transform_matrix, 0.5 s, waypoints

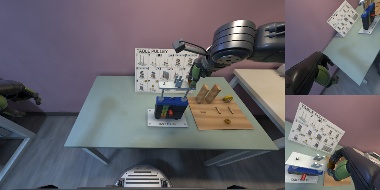R 421 -200 295, -1 0 -100, 94 -33 -1, 19, tips 14 29 124, 24 64 124, 5 63 124, -10 43 56, -22 42 51. L 310 396 277, 0 -1 -100, -90 43 -1, 23, tips 15 -20 125, 15 -74 125, 6 -43 74, -10 -40 66, -21 -39 60. Base. Head 0 49. Camera 97 1 585, 66 0 -75, 0 -100 0
right matrix: 0.331 0.944 -0.007 0.421 0.944 -0.331 0.004 -0.200 0.001 -0.008 -1.000 0.295; gripper: 0.019; thumb: 0.014 0.029 0.124; index: 0.024 0.064 0.124; middle: 0.005 0.063 0.124; ring: -0.010 0.043 0.056; little: -0.022 0.042 0.051
left matrix: -0.426 -0.905 0.003 0.310 -0.905 0.426 -0.011 0.396 0.009 -0.008 -1.000 0.277; gripper: 0.023; thumb: 0.015 -0.020 0.125; index: 0.015 -0.074 0.125; middle: 0.006 -0.043 0.074; ring: -0.010 -0.040 0.066; little: -0.021 -0.039 0.060
base: 0.000 0.000 0.000
head: 0.001 0.848

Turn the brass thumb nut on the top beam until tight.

right matrix: 0.616 0.788 -0.006 0.423 0.788 -0.616 0.004 -0.199 -0.001 -0.007 -1.000 0.295; gripper: 0.005; thumb: 0.021 0.057 0.113; index: 0.022 0.052 0.120; middle: 0.005 0.053 0.120; little: -0.021 0.041 0.052
left matrix: -0.426 -0.905 0.003 0.310 -0.905 0.426 -0.011 0.397 0.009 -0.007 -1.000 0.276; ring: -0.010 -0.040 0.065
